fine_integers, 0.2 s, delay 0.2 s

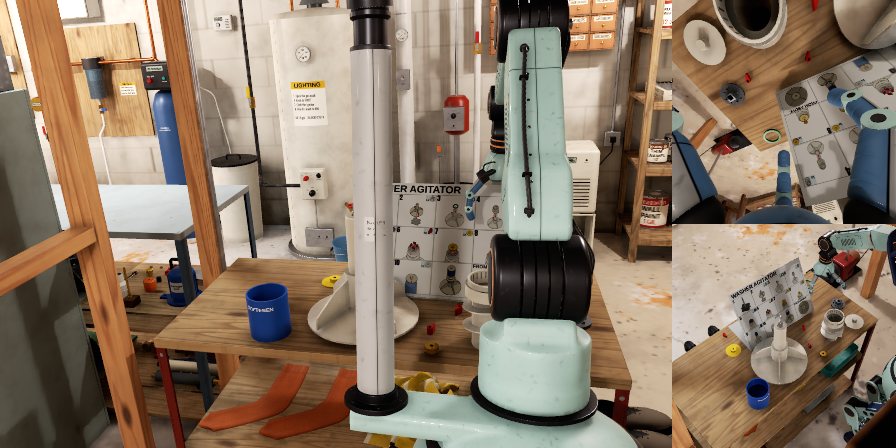R 489 44 972, 3 4 -100, 84 54 5, 141, tips 0 -112 126, 53 31 147, -54 31 147. Base. Camera -769 55 1409, 90 27 -33, 26 -96 -7
48853,4432,97208,14937,27504,756,14087,0,-11194,12591,5323,3073,14651,-5365,3087,14692,0,0,0

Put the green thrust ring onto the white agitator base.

55146,-5153,91997,17384,25877,739,14051,0,-11206,12578,5393,3124,14696,-5434,3060,14686,1,17,0
